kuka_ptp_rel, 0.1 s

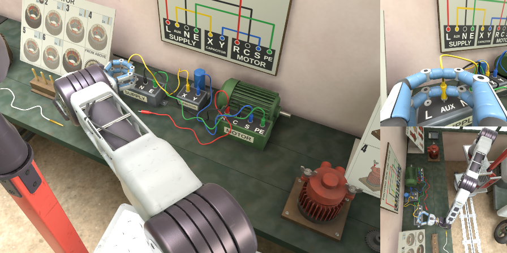R joints -56 91 49 -98 80 -128, 815 487 123, 93 -37 -5, -37 -93 -3, 0, tips 19 -6 129, 18 3 129, -18 10 129, -18 -11 129. Torso joints 545. Base. Camera -11 -83 965, 59 26 -76, 37 -93 -2

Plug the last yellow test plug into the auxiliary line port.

PTP_REL {A1 0.55, A2 0.70, A3 -1.15, A4 -0.65, A5 -0.29, A6 -0.59}
